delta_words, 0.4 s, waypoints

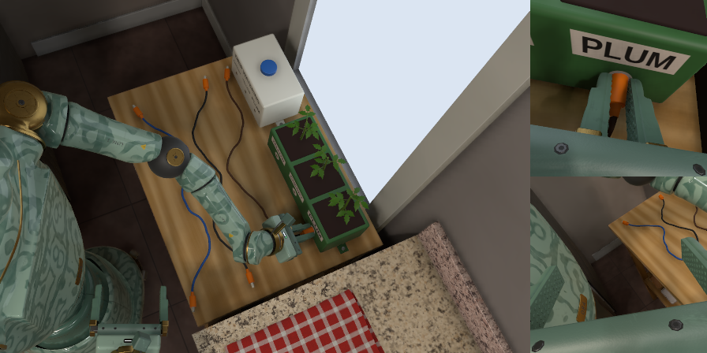R -159 1114 184, -7 30 95, 99 16 2, 110. L 237 1411 400, 76 54 35, 41 2 -91, 15. Base. Camera 1460, 8 93 36, 100 -9 0

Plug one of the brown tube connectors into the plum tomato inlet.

R right 2 tipaway 0 L right 15 up 3 away 8 tipaway 1 tipright 2 close 15 B500500500
